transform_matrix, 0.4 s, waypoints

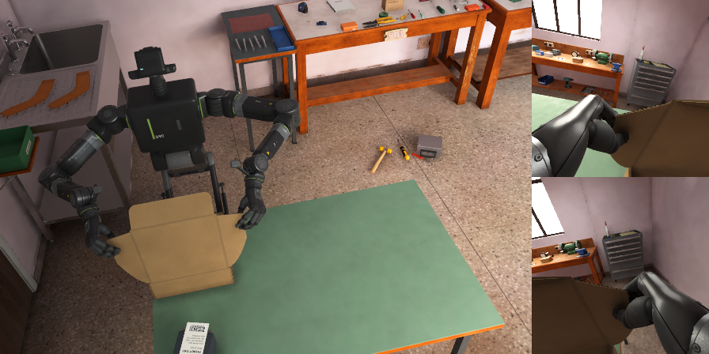R 650 -188 296, 38 66 -65, 91 -38 14, 0, tips 14 38 124, 20 51 124, 3 51 126, -13 53 123, -28 49 110. L 642 226 296, 39 -65 -65, -90 -41 -14, 0, tips 15 -36 124, 22 -48 125, 4 -49 125, -13 -50 122, -28 -49 109. Base. Camera 1712 236 1499, -73 7 -68, 17 98 -8
right matrix: 0.155 0.913 0.378 0.650 0.652 -0.382 0.655 -0.188 0.742 0.145 -0.654 0.296; gripper: 0.000; thumb: 0.014 0.038 0.124; index: 0.020 0.051 0.124; middle: 0.003 0.051 0.126; ring: -0.013 0.053 0.123; little: -0.028 0.049 0.110
left matrix: 0.178 -0.902 0.394 0.642 -0.644 -0.409 -0.646 0.226 0.744 -0.139 -0.654 0.296; gripper: 0.000; thumb: 0.015 -0.036 0.124; index: 0.022 -0.048 0.125; middle: 0.004 -0.049 0.125; ring: -0.013 -0.050 0.122; little: -0.028 -0.049 0.109
base: 0.000 0.000 0.000

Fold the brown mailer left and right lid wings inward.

right matrix: 0.330 0.772 0.543 0.633 0.580 -0.620 0.529 -0.179 0.745 0.140 -0.652 0.296; thumb: 0.017 0.055 0.118; index: 0.020 0.046 0.122; middle: 0.004 0.043 0.122; ring: -0.012 0.047 0.120
left matrix: 0.345 -0.753 0.560 0.627 -0.563 -0.644 -0.518 0.217 0.751 -0.136 -0.646 0.296; thumb: 0.016 -0.054 0.117; index: 0.020 -0.040 0.122; middle: 0.005 -0.046 0.123; ring: -0.012 -0.045 0.120
